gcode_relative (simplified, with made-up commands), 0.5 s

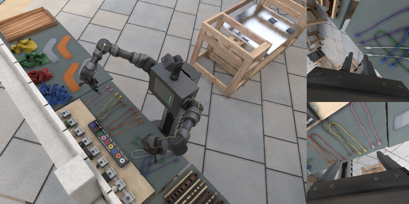R 465 -429 245, -34 6 -94, -18 -98 0, 110. L 353 314 168, -58 21 -79, 40 -77 -50, 30. Base. Camera 923 640 1745, -41 -38 -83, -77 63 9

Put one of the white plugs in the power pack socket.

T2 G91 G1 X-47.7 Y-17.5 Z-53.9 A-22.3 B7.6 C-31.5 S30.4
